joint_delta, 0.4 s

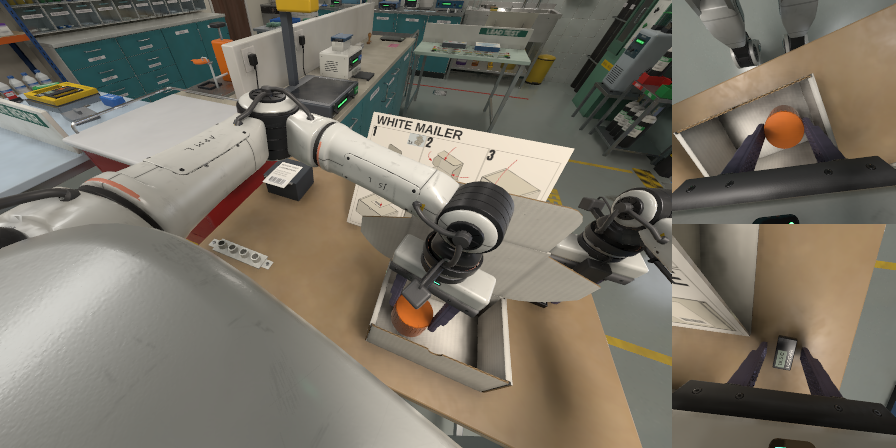R joints 68 17 -62 54 -119 94 19, 600 -178 12, 0 0 -100, 21 -98 0, 62. L joints 87 20 -94 112 -94 86 -89, 359 31 67, 0 0 -100, 1 100 0, 69. Torso joints 338. Base. Head 37 48. Camera 133 47 505, 53 40 -74, 60 -80 0

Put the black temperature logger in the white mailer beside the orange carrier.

R500500500499500499499500 L487500488497482489500491 B500500500 E500499
